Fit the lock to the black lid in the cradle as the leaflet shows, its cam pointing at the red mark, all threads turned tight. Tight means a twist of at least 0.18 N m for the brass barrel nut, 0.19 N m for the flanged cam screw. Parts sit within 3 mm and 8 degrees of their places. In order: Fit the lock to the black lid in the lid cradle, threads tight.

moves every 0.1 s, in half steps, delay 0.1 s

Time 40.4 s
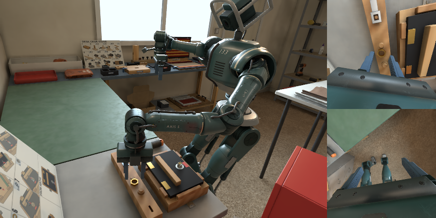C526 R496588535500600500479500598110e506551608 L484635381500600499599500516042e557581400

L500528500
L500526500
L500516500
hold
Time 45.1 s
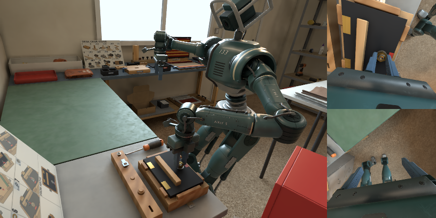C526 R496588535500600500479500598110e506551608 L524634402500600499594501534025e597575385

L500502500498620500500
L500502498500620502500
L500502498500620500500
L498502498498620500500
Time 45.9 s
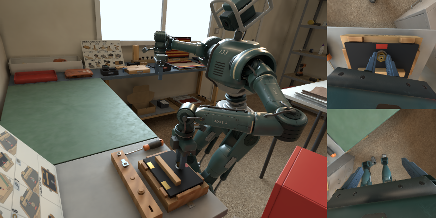C526 R496588535500600500479500598110e506551608 L524634402500600499512499401025e596573384

L498502498500620502500
L498502500498620502500
L498502500498620502500e498490498
L498502500500620502500
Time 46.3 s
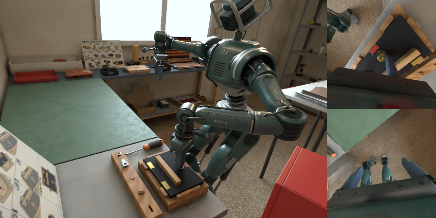C526 R496588535500600500479500598110e506551608 L524634402500600499430499428025e596572384

L498502498500620502500
L498502500498620502500
L498502500498620502500
L498502500498620502500
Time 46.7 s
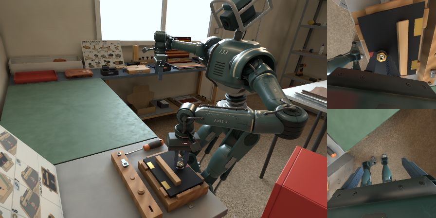C526 R496588535500600500479500598110e506551608 L524634402500600499400500509025e596571384

L498502498500620502500
L498502498500620500500
L498502498498620502500
L498502500498620502500
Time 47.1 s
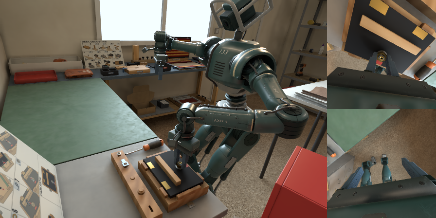C526 R496588535500600500479500598110e506551608 L524634401500600499445501584025e596570384

L498502500500612500500
L498502498500570500500
hold
hold
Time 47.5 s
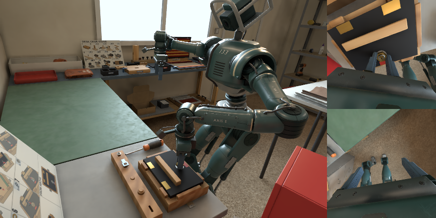C526 R496588535500600500479500598110e506551608 L524634402500600499507501600025e596570384

L498502498500500502500
hold
hold
L498502500500498500513
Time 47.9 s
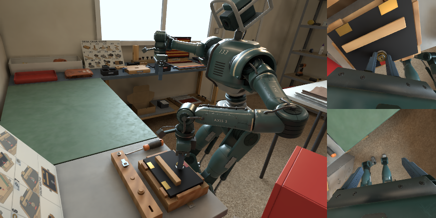C526 R496588535500600500479500598110e506551608 L524634401500600499508501600025e596570384

hold
hold
hold
L502500498500492502500
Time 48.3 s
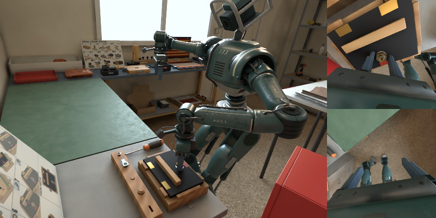C526 R496588535500600500479500598110e506551608 L524635402500600499507501600038e596570384

L500500498500452502500
L500500500500408500500
L500500502500388500500
L500498500500384500500
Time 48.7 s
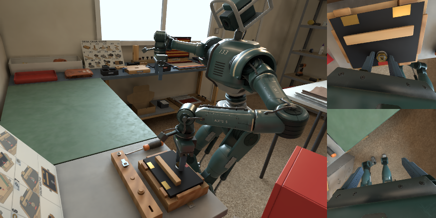C526 R496588535500600500479500598110e506551608 L524635401499600499462501592038e596571384

L500500500502382500500e498498500
L500500500502382500500
L500500500500384500500
L500500500500384500500
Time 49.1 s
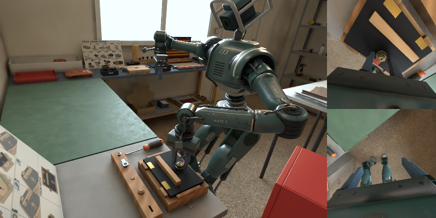C526 R496588535500600500479500598110e506551608 L524635401499600499405500530038e596571384

L500500500502382500500
L500500500502382500500
L500500500502384500500
L500500500500384500500
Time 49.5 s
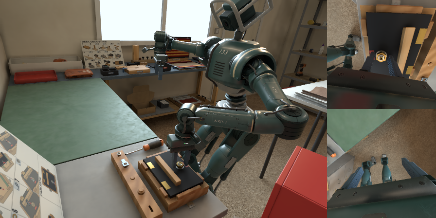C526 R496588535500600500479500598110e506551608 L524635401499600499416499446038e596572384

L500500500500382500500
L500500500502384500500
L500500500502384500500
L500500500502384500500
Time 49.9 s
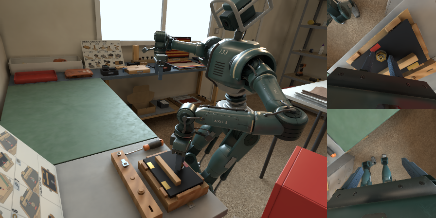C526 R496588535500600500479500598110e506551608 L524635401499600499487499401038e597573384

L500500500500384500500e498500500
L500500500500382500500
L500500500502382500500
L500500500502384500500
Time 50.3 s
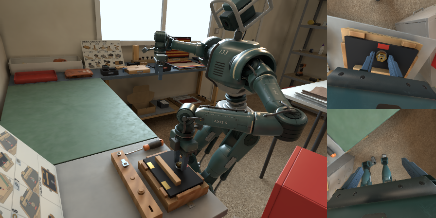C526 R496588535500600500479500598110e506551608 L524634401499600498568499426038e597573384

L500500500502384500500
L500500500500384500500
L500500500500384500500
L500500500500390500462
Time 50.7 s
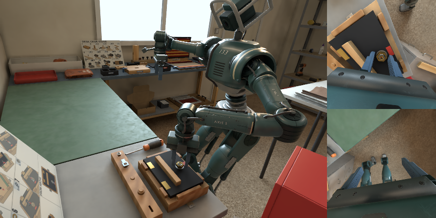C526 R496588535500600500479500598110e506551608 L524634401499600498600501504038e597575385

L500500500502430500500
hold
hold
hold
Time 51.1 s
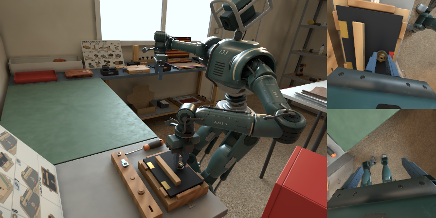C526 R496588535500600500479500598110e506551608 L524634401499600499590501544026e597576385

hold
L500500500498508500500
L500500500498548500500
L500500500500592500500
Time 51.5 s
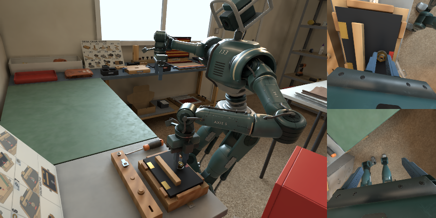C526 R496588535500600500479500598110e506551608 L524634401500600498595501530025e597575385

L500500500500612500500
L500500500498616500500
L500500500498618500500
L500500500500618500500
